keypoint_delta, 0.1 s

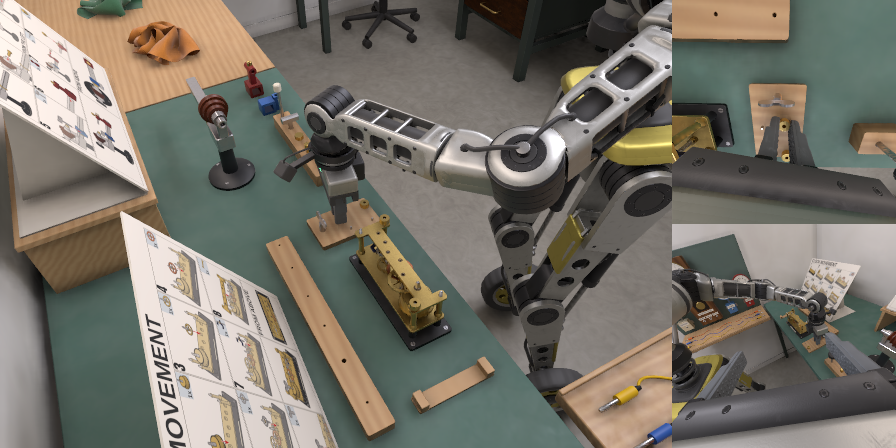R 61 341 943, 9 35 -93, -99 -1 -10, 110. L -35 658 639, 0 100 0, -24 0 97, 14. Base. Camera 1536, -4 73 68, 100 6 0

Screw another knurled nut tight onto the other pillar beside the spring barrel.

L500488500503500486497500514 B500500500
